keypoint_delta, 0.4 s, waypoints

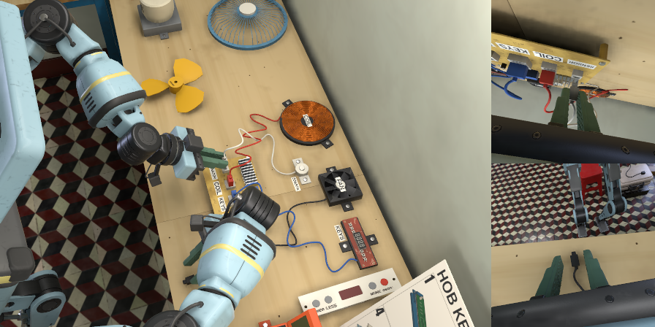R -108 1093 489, -61 76 -25, -39 -1 92, 33. L -58 1069 748, 78 59 22, -27 0 96, 13. Camera 1139, 0 82 57, 100 0 0

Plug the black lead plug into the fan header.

R500507499 L500506500503501488497501512
